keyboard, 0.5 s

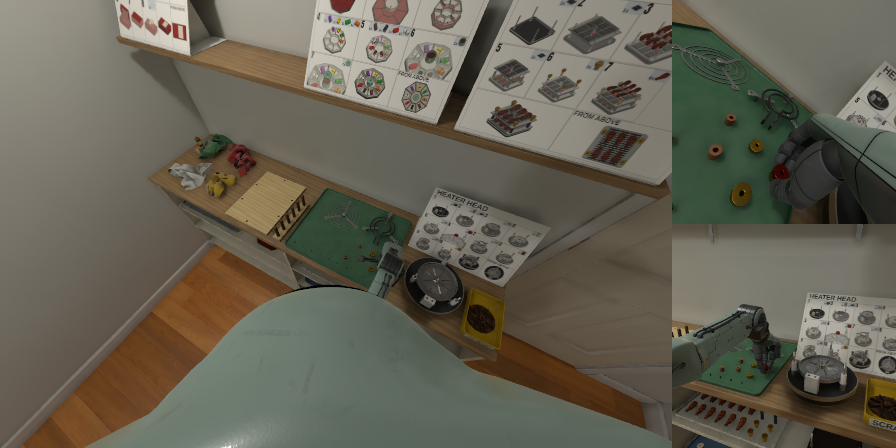R 212 910 416, 0 100 0, 43 0 90, 21, tips 20 35 149, 31 76 149, 8 74 150, -13 48 79. Base. Camera 1807, 0 83 56, 100 0 0

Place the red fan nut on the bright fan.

> r16 x18 thumb 1 6 -2 index -1 -5 -1 middle 0 -4 -2 ring 0 0 -4
